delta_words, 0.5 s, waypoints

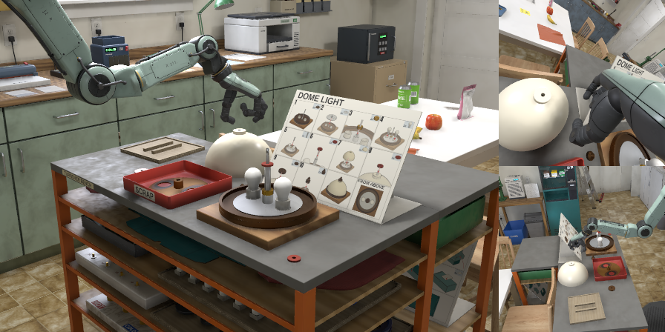R -20 437 1732, -1 100 4, 97 0 23, 33, tips 21 20 133, 21 92 134, 8 52 90, -13 48 79. Base. Camera 606, 0 31 95, 100 1 0

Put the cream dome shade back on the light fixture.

R left 16 down 23 away 90 tipnear 2 tipright 1 open 1t500500500i500500500m500500499r500500500 B500500500
